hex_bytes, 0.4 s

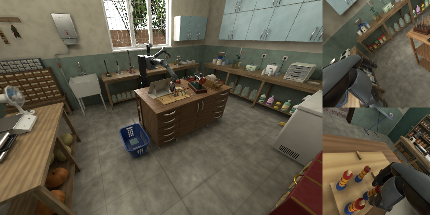R 175 808 1807, 1 100 0, -50 1 -87, 23, tips 17 27 123, 25 67 124, 6 67 125, -13 40 67. L 146 485 2975, 0 100 0, -87 0 -50, 96, tips 17 13 122, 29 -106 123, 6 -107 125, -18 -107 121. Base. Camera 895, -1 53 85, 100 2 0

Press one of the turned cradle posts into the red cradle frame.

8027FE80E800800800CA87FF81D8007FF7E78008007CE7F3800800800800800800800800800000800800800800800800800800800800800800800800800
